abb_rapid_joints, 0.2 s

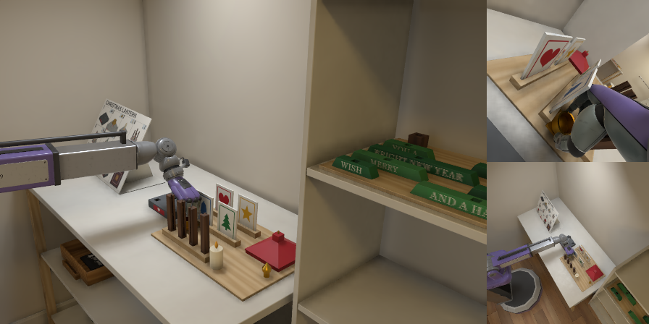R joints -9 86 200 -38 -82 75, 763 6 832, -10 -5 -99, 43 -90 0, 19, tips 15 18 122, 15 71 123, 6 35 84, -9 31 76, -18 31 67. Torso joints 578. Base. Camera 371 -1199 1494, 41 84 -35, 90 -43 1
MoveAbsJ [-9.2,86.3,200.3,-37.6,-82.0,75.4], vmax, fine, tool0;
g_MoveTo 19.5;
Set_thumb [15.0,18.2,121.9];
Set_index [15.4,70.6,122.8];
Set_middle [6.3,34.7,84.1];
Set_ring [-8.9,30.9,75.5];
Set_little [-17.7,31.4,67.3];
Set_torso [578.4];
Set_base [0.0,0.0,0.0];

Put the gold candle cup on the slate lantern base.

MoveAbsJ [-9.2,87.0,200.1,-37.5,-82.6,74.9], vmax, fine, tool0;
g_MoveTo 3.6;
Set_thumb [16.9,41.4,115.1];
Set_index [18.3,48.2,117.4];
Set_middle [6.3,32.8,80.1];
Set_ring [-8.8,29.9,71.6];
Set_little [-15.8,31.5,63.4];
Set_base [0.0,0.2,0.0];
